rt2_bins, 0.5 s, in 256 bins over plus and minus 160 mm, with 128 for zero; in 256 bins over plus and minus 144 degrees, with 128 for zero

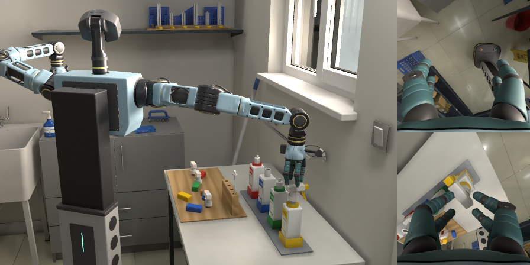R 2 -773 259, 0 0 -100, -99 13 0, 32, tips 19 -24 131, 19 24 131, -19 24 131, -19 -24 131. L 340 409 436, 0 0 -100, 0 -100 0, 112, tips 19 66 131, 19 -66 131, -19 -66 131, -19 66 131. Base. Camera -1424 -888 840, 91 30 -28, 31 -95 0

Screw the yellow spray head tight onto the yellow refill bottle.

0 128 128 109 128 128 150 207 128 134 128 128 125 128 128 124 128 128 131 128 128 128 128 128 128 128 0 128 128 128 128 128 128 128 128 128 128 128 128 128 128 128
